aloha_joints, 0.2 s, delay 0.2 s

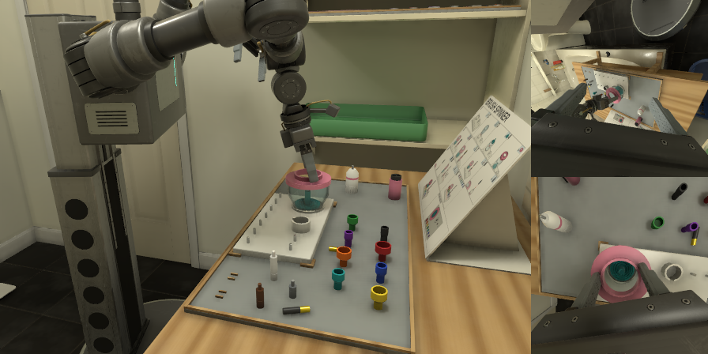R joints 109 22 -114 121 -67 -8 2, 496 -157 116, 26 2 -97, 7 -100 0, 67. L joints 160 -17 146 140 71 34 157, 340 136 331, -6 -59 -80, 51 67 -53, 110. Torso joints 689. Base. Camera 420 -1072 440, -3 94 -35, 100 3 -2
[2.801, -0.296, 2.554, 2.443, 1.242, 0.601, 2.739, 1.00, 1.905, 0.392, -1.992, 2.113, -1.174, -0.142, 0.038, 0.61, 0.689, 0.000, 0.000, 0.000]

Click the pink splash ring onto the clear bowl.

[2.801, -0.296, 2.555, 2.442, 1.242, 0.601, 2.739, 1.00, 1.893, 0.391, -1.996, 2.109, -1.171, -0.156, 0.035, 0.52, 0.689, 0.000, 0.000, 0.000]
